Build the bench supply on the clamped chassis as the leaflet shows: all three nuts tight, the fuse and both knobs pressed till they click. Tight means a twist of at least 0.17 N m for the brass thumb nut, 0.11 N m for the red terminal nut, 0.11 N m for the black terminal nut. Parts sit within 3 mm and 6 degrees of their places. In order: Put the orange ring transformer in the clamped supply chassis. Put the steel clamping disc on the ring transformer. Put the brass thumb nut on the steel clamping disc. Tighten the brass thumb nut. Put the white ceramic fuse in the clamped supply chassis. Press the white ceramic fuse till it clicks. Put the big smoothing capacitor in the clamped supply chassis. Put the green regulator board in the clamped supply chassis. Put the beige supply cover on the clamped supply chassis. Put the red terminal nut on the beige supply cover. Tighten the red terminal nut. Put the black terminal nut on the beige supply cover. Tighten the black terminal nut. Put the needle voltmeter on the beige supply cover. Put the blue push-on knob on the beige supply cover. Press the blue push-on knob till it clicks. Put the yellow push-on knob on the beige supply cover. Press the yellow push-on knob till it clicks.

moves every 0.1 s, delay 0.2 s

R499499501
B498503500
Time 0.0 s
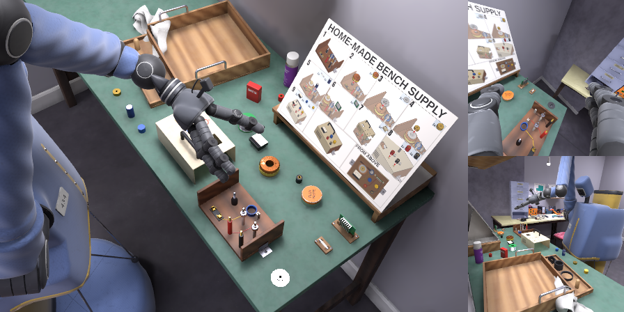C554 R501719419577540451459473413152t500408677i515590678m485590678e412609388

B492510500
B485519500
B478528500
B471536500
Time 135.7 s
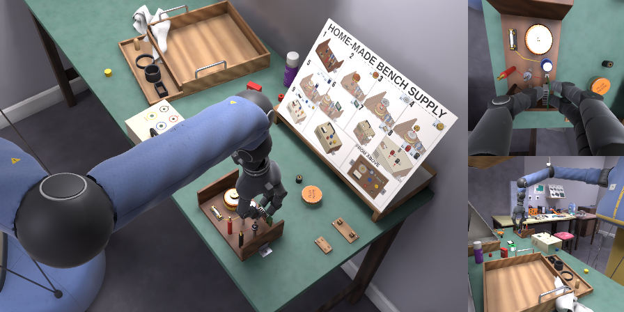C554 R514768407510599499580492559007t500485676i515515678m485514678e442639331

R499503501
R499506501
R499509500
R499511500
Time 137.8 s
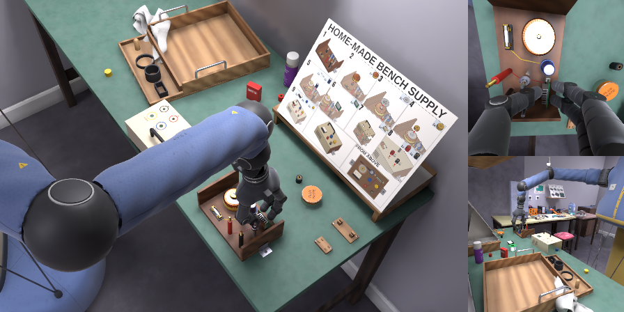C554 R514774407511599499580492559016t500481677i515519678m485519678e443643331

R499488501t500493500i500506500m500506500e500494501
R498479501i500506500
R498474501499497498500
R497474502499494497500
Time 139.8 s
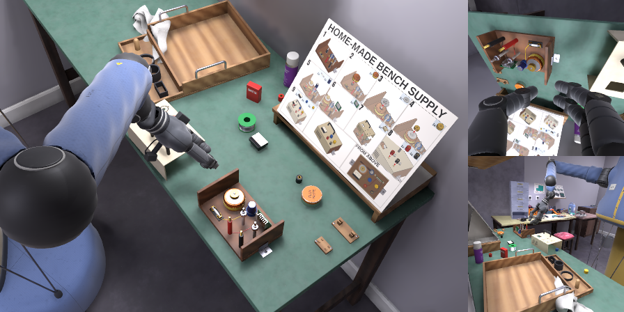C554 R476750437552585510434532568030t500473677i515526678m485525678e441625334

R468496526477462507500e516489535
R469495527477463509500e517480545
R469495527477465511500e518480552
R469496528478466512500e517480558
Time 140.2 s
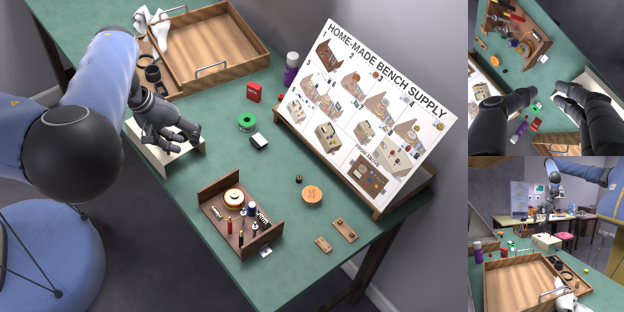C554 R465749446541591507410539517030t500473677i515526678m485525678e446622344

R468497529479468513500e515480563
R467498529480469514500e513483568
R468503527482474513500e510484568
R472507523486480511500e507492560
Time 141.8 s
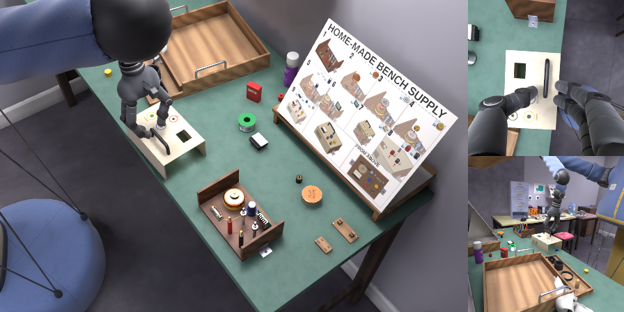C554 R443757466514598483422500438030t500473677i515526678m485525678e459613396

R499506501
hold
hold
hold
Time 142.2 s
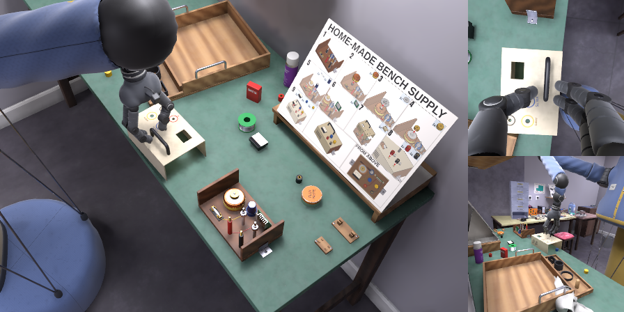C554 R443761466513598483422500438030t500473677i515526678m485525678e460617397

Rt500506500i500495500m500494500
hold
Rt500506500i500495500m500494500
Rt500506500i500495500m500494500
Rt500506500i500495500m500494500
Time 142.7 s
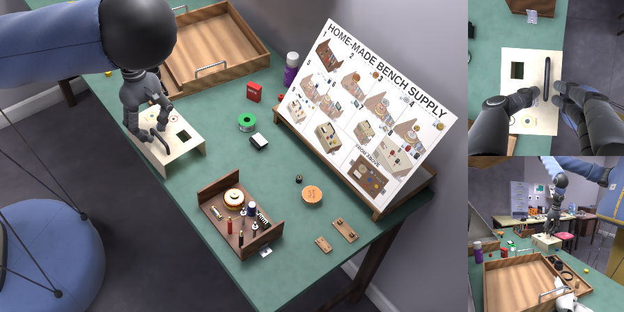C554 R443761466513598483422500438021t500478677i515522678m485521678e460617397

Rt500506500i500495500m500494500
Rt500506500i500495500m500494500
Rt500501500i500495500m500499500
Ri500495500m500499499
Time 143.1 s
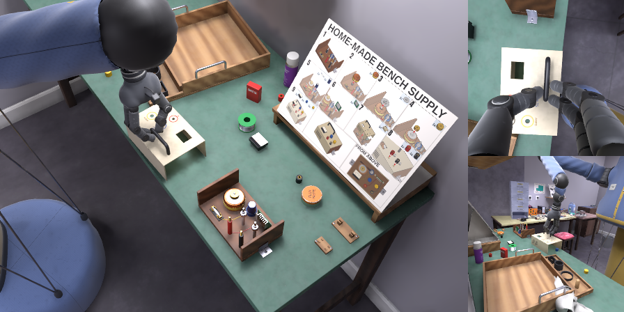C554 R443761466513598483422500438008t500485677i515515678m485514679e460617397

Rt500507497i500497498m500493497
Rt500519492i500489495m500484494
Rt500529485i500481491m500477490
Rt500531483i500478490m500475489
Rm500475488
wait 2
R499495501
R499489501
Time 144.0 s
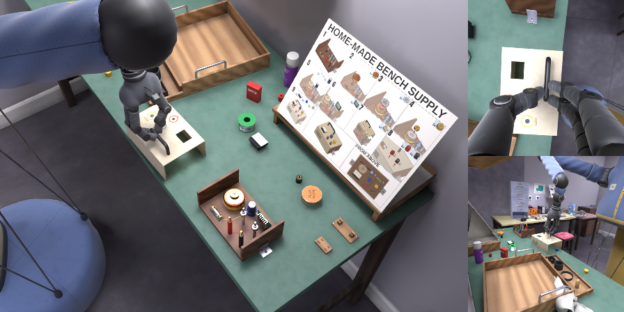C554 R443761466513598483422500438003t500487677i515513678m485513678e460617397

R498480501
R499472500500501500500e493479490
R501462498502506500500
R505457496503514499500
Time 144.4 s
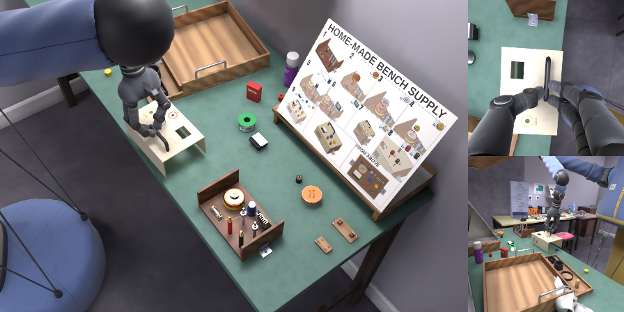C554 R443754466513598483421500438003t500487677i515513678m485513678e458612395

R516459488506526498500
R526467482508536498500e486489446
R533476476509543499500e486499442
R535483475509547499500e487507444
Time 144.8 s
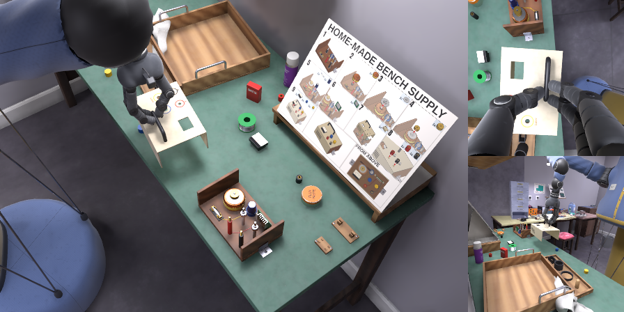C554 R447740462511598487408505462003t500487677i515513677m485513678e454604384

R535489476508549500500e489514448
R533492477508549500500e489516453
R531494478507549501500e489517458
R531494478506549502500e489517461
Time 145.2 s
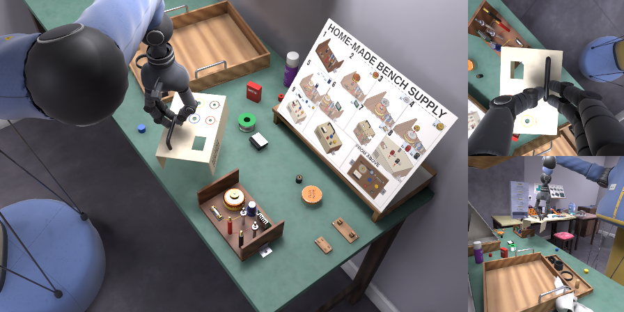C554 R464734451504600495408506538003t500487677i515513677m485513678e447607357

R530494478505549503500e490517466
R531494478504548503500e491517470
R531494478504548504500e491517473
R531494477503549505500e492516476
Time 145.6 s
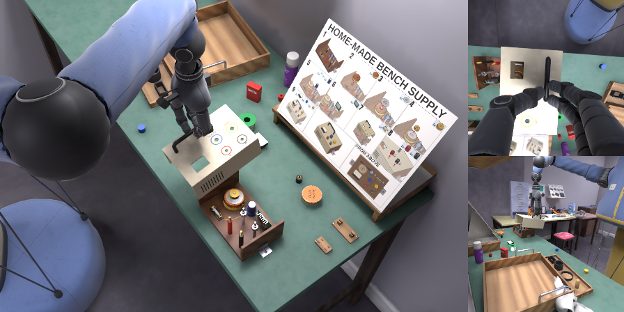C554 R477732441498600502456497590003t500487677i515513677m485513678e443614343

R532494476502549506500e493515480
R533495476502548507500e495516484
R536498475501547508500e496505491
R536501474500544508500e498501496
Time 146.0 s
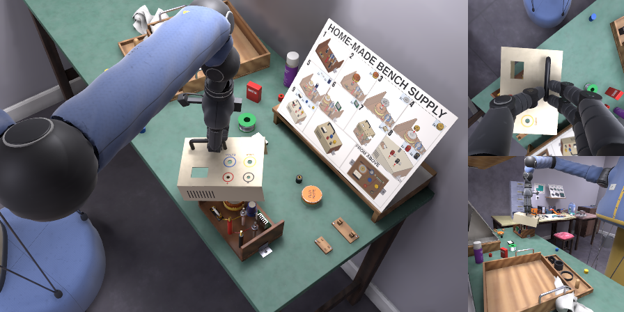C554 R491730430492599510526493596003t500487677i515513677m485513678e440620334

R531505478500536507500e501506499
R523509483500528505500
R515514489499520504500
R508517493499514503500
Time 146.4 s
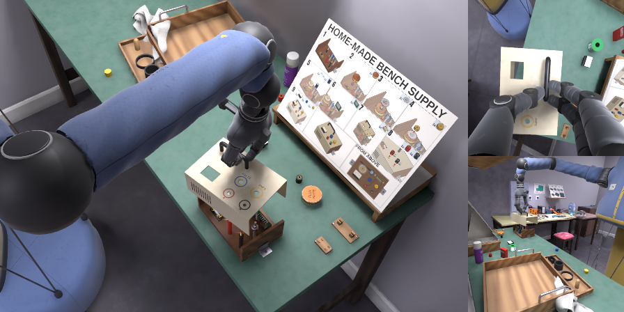C554 R504733421488598516573498568003t500487677i515513677m485513678e439622333

R503516498499508501500
R500513500
R498506501
hold
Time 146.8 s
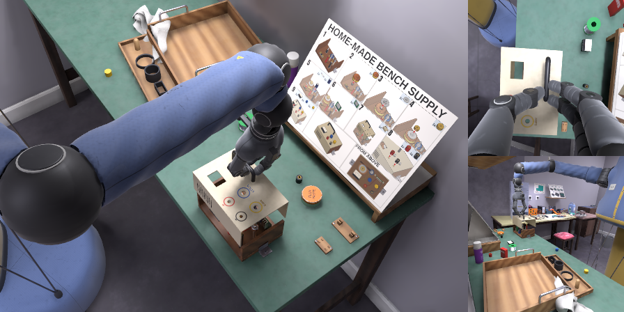C554 R507741419487598516582501558003t500487677i515513677m485513678e441627333

hold
hold
R499498501
hold
hold
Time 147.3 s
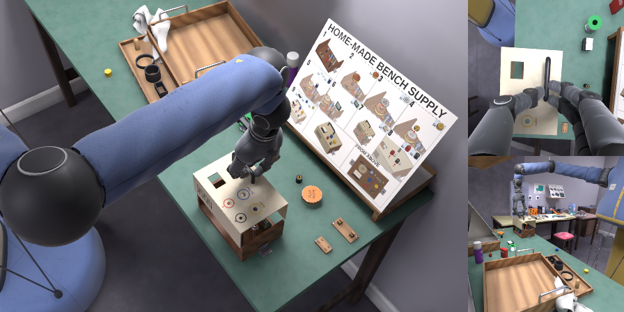C554 R507741419487598516582501558003t500487677i515513677m485513678e441627333

hold
R499500501
R499502501
R499502501
R499500500
R499501500
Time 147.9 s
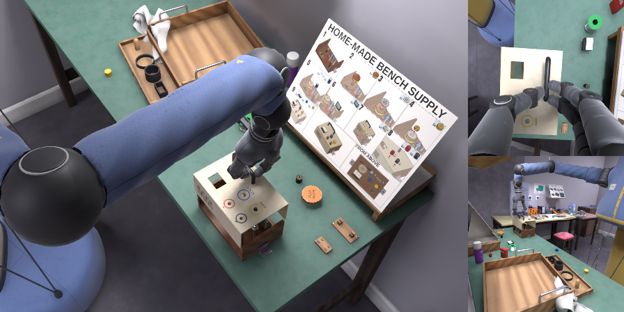C554 R507742419487598516582501558003t500487677i515513677m485513678e441628333

R499503501
R499509501e502506501
R499514501e503507502
R498517501e503508502
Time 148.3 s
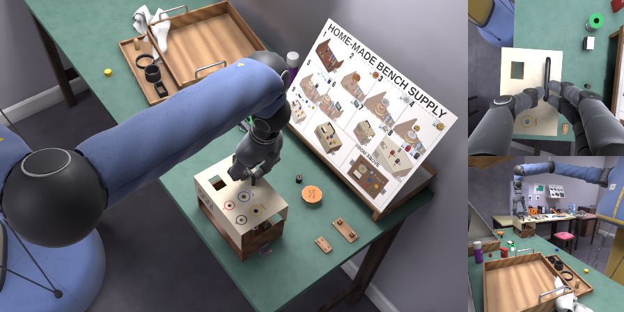C554 R507744419487598516582501558003t500487677i515513677m485513678e441629333

R498517501
R498517500
R499517500
R499517500
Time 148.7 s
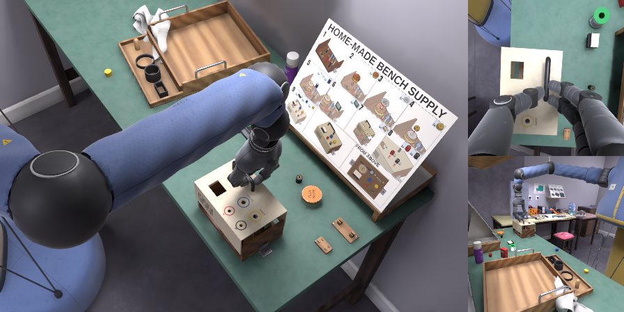C554 R507752419487598516581501558003t500487677i515513677m485513678e443633334

R499516501
R499510501
R498504501
hold
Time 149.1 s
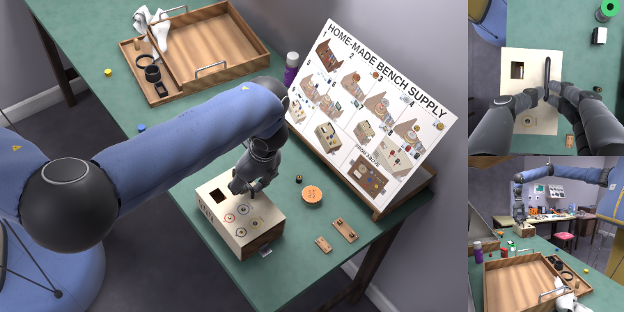C554 R507760419487598516581501558003t500487677i515513677m485513678e444637334

hold
hold
R499498501501500500500t500522489i500483493m500481492
R499497502t500508497i500494498m500493498
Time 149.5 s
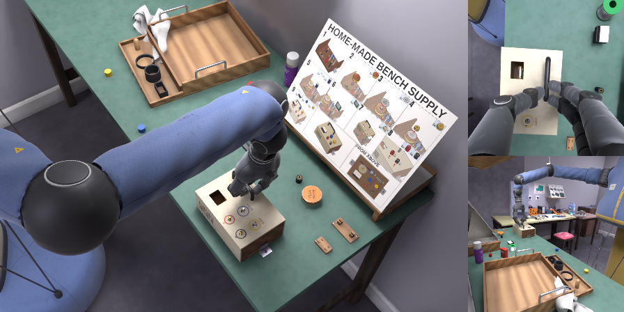C554 R507761419487598516582501558003t500487677i515513677m485513678e444637334

Rt500499500i500501500m500501500
Rt500498500i500502500m500502500
R498497501t500497499i500503499m500503499
Rt500497499i500504499m500504499
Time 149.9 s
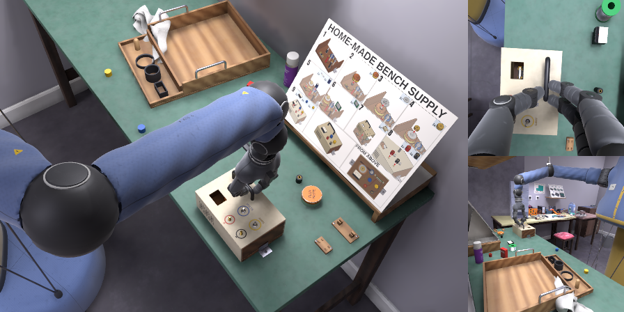C554 R507761419487598517581500558007t500485677i515514678m485514679e443637334

Rt500491499i500509500m500509499
Rt500492500i500507501
Ri500505501m500505500
R499497501t500500501i500501500m500500501
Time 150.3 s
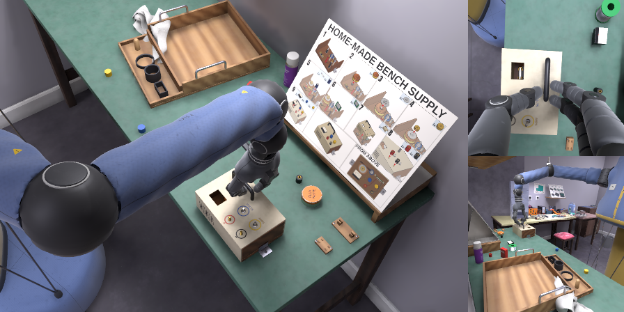C554 R506760419487598517581500558019t500479676i515520677m485520678e443637334

R499490503499500498500t500507498i500496499m500495499e500495501
R499482505499500496500t500503500i500498500m500497500e498490499
R500481511499501493500t500506498i500495499m500495499
R500485517500501490500t500512496i500490497m500490497
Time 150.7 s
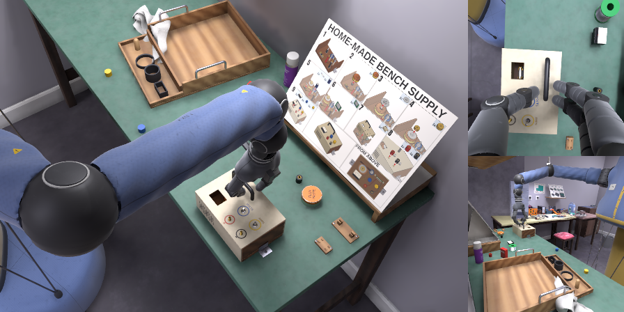C554 R507758420489598516582499558019t500479676i515521677m485521678e443634333

R501489524500502487500t500498501i500501501m500501501
R503490529500502485500
R503491533499502481500m500506502e502498504
R503491537500503478500e504497508
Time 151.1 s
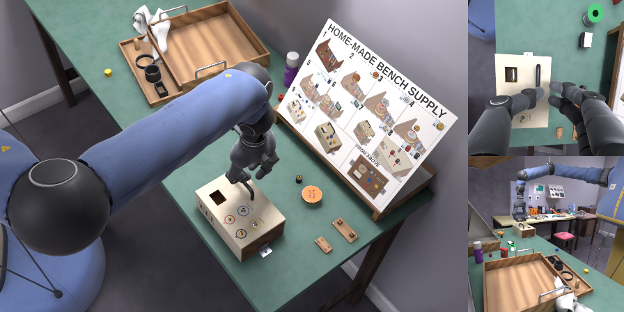C554 R508753426502599516582489557006t500486674i515515676m485515676e442633332

R503492540501503477500
R504492542502503478500
R505493547503503479500e514507523
R507493551504503481500e517506530
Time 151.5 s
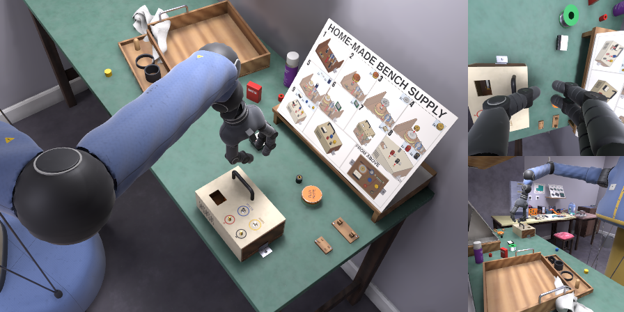C554 R511750443534593514576464553020t500478677i515521678m485521678e445632338

R508493554505503486500e518507534
R508492554505502492500e517506535
R509492554506501498500e516504537
R510491554506500503500
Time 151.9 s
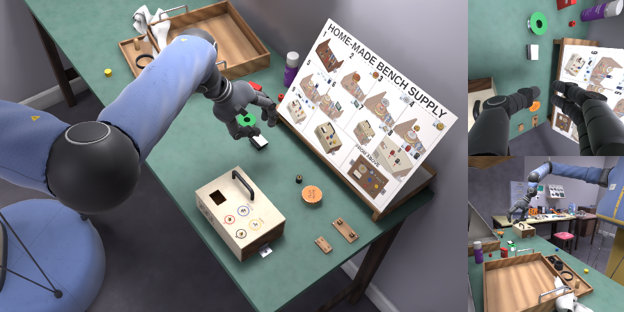C554 R515747461554583516569446548020t500478677i515521678m485521678e451633349

R510491554506499508500
R510491553506499510500e511505533
R510494553506499510500e511507536
R510497551506499509500e510509535
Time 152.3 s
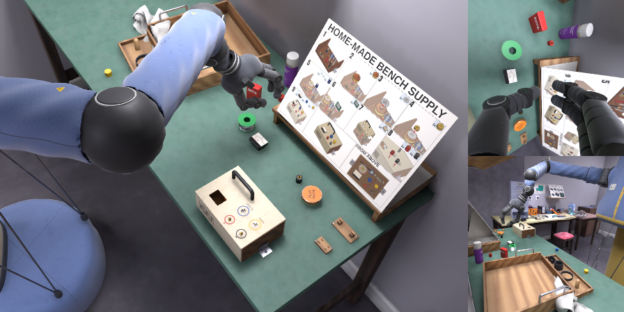C554 R521744486549584523572446543020t500478677i515521678m485521678e458634369

R509502545505499507500e508512530
R507506537504499504500e507514527
R504513527503500502500e505516520
R502519520503500501500
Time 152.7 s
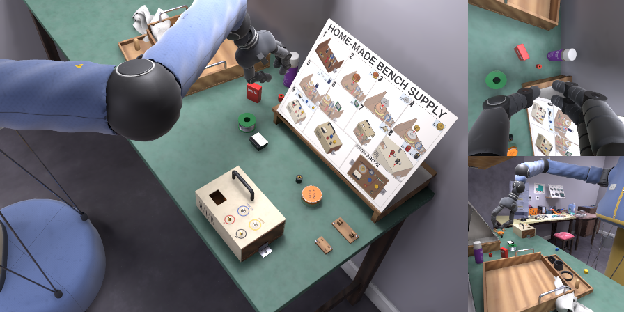C554 R525744506538587530578452540020t500478677i515521678m485521678e462637383

R502529510502500501500
R500537505e503527507
R499539501e502525505
R499535501e501523504
